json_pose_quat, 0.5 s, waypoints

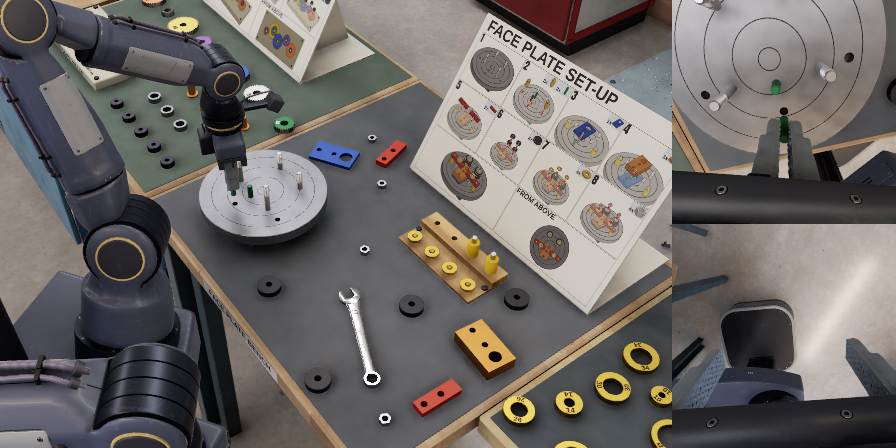R 398 -199 310, 0 0 -100, 0 -100 0, 110. L 94 455 112, 0 0 -100, 60 -80 0, 7. Base. Camera 650 -456 1046, -26 66 -70, 93 36 -1
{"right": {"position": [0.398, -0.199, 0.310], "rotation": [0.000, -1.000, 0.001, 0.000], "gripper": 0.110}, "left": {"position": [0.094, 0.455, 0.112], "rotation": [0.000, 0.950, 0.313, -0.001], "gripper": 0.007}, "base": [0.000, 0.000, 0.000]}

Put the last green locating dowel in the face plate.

{"left": {"position": [0.095, 0.456, 0.098], "rotation": [-0.001, 0.950, 0.313, 0.000], "gripper": 0.000}, "base": [0.000, 0.000, -0.001]}
